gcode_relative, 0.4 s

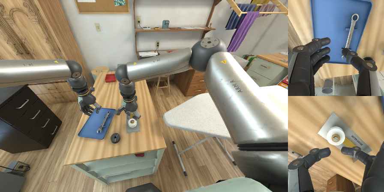R 517 -14 104, 0 0 -100, 73 68 0, 20, tips 0 -20 129, 23 102 130, 0 18 131, -23 102 129. L 603 222 107, -1 -2 -100, -29 -96 2, 25, tips 0 23 145, 23 -21 146, 0 -21 147, -23 -21 147. Base. Head -11 42. Camera 138 -15 606, 73 -15 -67, -20 -98 0

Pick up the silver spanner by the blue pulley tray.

T1 G91 G1 X-0.1 Y-0.1 Z3.0
T2 G91 G1 X0.0 Y0.0 Z0.0 A0.0 B0.0 C0.0 S26.0
